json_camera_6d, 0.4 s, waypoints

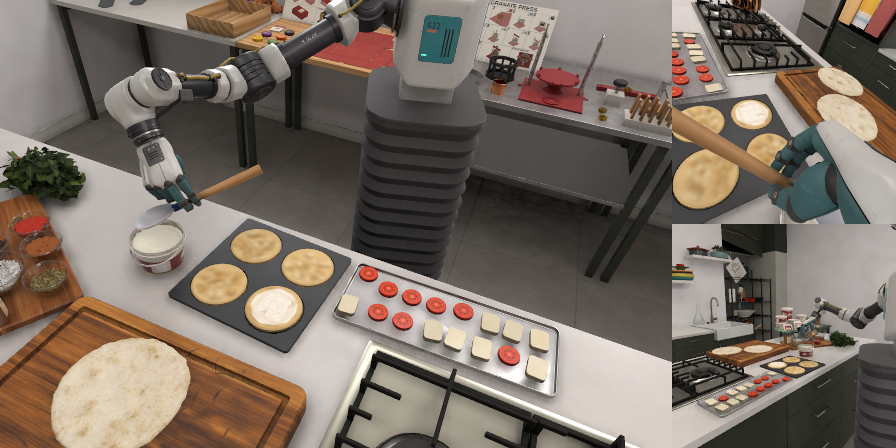R -300 -51 967, 28 66 70, 31 63 -71, 11, tips 15 32 124, 25 58 126, 7 59 125, -10 43 56, -22 42 51. Base. Camera 758, 6 -76 -64
{"arm": {"position": [-0.300, -0.051, 0.967], "rotation": [0.909, -0.415, 0.031, 0.312, 0.631, -0.710], "gripper": 0.011, "thumb": [0.015, 0.032, 0.124], "index": [0.025, 0.058, 0.126], "middle": [0.007, 0.059, 0.125], "ring": [-0.010, 0.043, 0.056], "little": [-0.022, 0.042, 0.051]}, "base": [0.000, 0.000, 0.000]}

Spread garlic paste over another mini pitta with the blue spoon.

{"arm": {"position": [-0.299, -0.052, 0.966], "rotation": [0.909, -0.415, 0.031, 0.312, 0.631, -0.711], "gripper": 0.000, "thumb": [0.019, 0.056, 0.115], "index": [0.021, 0.045, 0.120], "middle": [0.005, 0.049, 0.121], "ring": [-0.010, 0.043, 0.056], "little": [-0.021, 0.041, 0.051]}, "base": [0.000, 0.000, 0.000]}
